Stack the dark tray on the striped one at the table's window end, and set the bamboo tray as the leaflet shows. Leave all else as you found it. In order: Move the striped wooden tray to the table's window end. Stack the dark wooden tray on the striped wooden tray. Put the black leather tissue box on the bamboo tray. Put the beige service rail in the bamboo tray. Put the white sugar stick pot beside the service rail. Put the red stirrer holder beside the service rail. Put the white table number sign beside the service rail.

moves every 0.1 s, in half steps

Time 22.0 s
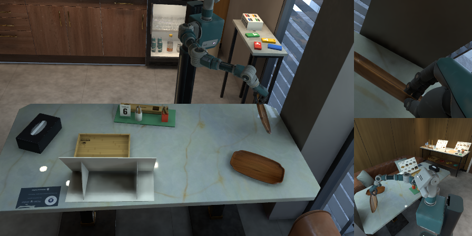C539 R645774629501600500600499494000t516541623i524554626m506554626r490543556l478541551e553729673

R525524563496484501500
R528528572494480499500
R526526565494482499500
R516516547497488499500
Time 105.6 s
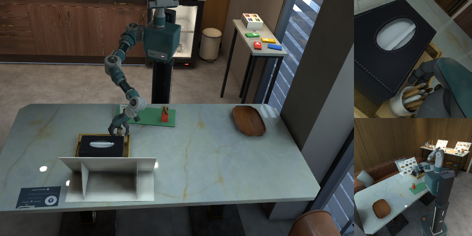C539 R446811580501600499403501477056t515511624i524583625m507582625r490541566l479540558e428745656

R502464503
R501438502l500499501
R501418502e491454497
R517418515500490500500
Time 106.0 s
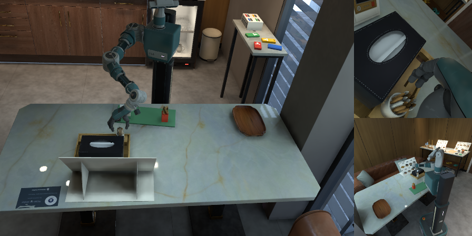C539 R446797580501600499403500476060t515510624i524584625m507584625r490540566l479539559e425739656

R543434536501474502500
R565458555501460502500
R579476565500452500500
R587486570500448500500e475490509
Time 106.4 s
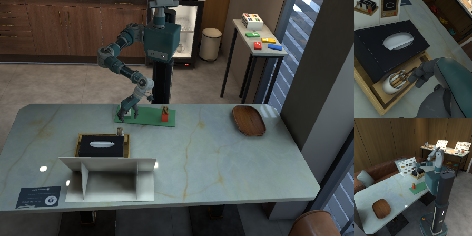C539 R460789592501600499415500448060t515509624i524584625m507584625r490540566l478539560e418733658

R588490572501446502500e486486507
R588492572503446501500e491486504
R588494572502446499500
R588498572502446499500
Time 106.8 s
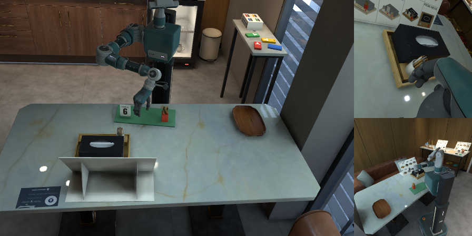C539 R478787607500600500442500419060t515509624i524584625m507584625r490540566l478539560e415731659

R588492569500446500500
R588496572501446502500
R588500572501446502500e521494491
R587504570500448500500e522492490
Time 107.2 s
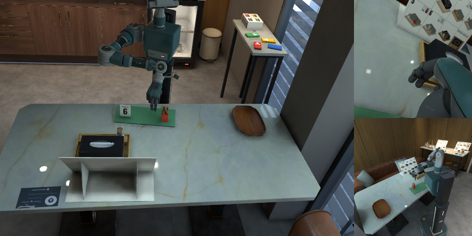C539 R496786622499600499478499402060t515509624i524584625m507584625r490540566l478539560e419730657

R583510568500448500500
R569520558502456499500
R547526539502472499500
R525524520500486500500
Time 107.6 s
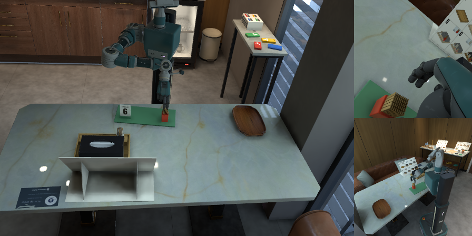C539 R508790632500600500504500400060t515509624i524584625m507584625r490540566l478539560e424732656

R510512508500494500500
hold
hold
hold
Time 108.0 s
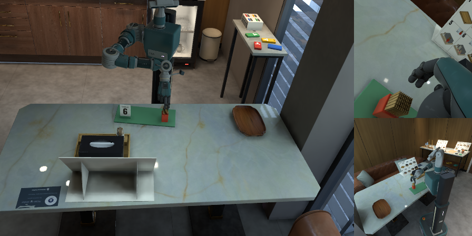C539 R509792633500600500507500400060t515509624i524584625m507584625r490540566l478539560e424733655

R501520502500496500500
R498542501500494500500
R498562501500496500500e498532504
R500572500e502536503
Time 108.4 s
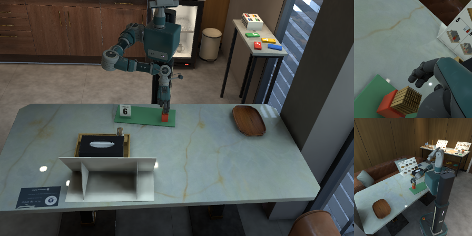C539 R508801633500600500510500400060t515509624i524584625m507584625r490540566l478539560e424737656

R501564502
R501548502
R501526502
hold
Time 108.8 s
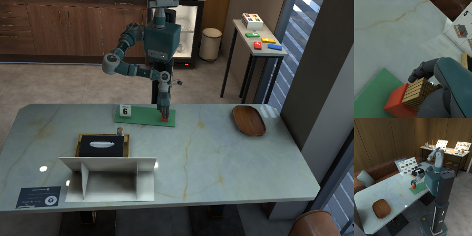C539 R508810633500600500510500400060t515509624i524584625m507584625r490540566l478539560e424743657

hold
hold
Rt500506500i500495500m500495500
hold
Ri500495500m500495500
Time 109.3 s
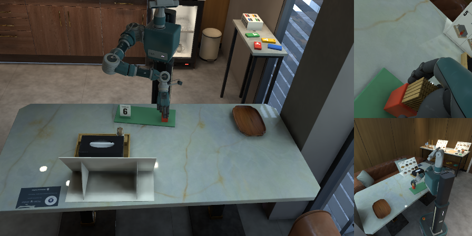C539 R508810633500600500510500400052t515513624i524581626m507581625r490540566l478539560e424743657

Rt500504500i500495500m500495500
Rt500504500i500495500m500495500
Ri500495500m500495500
Rt499504500i500494500m500495500
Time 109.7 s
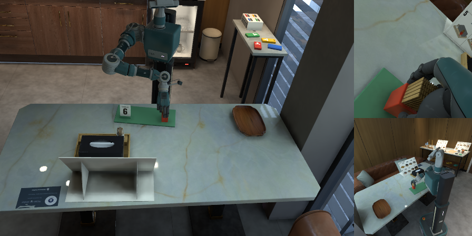C539 R508810633500600500510500400041t516518624i524575626m507574625r490540566l478539560e424743657

Rt499504500i500494500m500495500
Rt500504500i500494500m500495500
Rt500502500i499498500m500499500
Rt501510499i499496499m499497499r500501498l501501498
Rt502516497i499493498m499494498r500500497
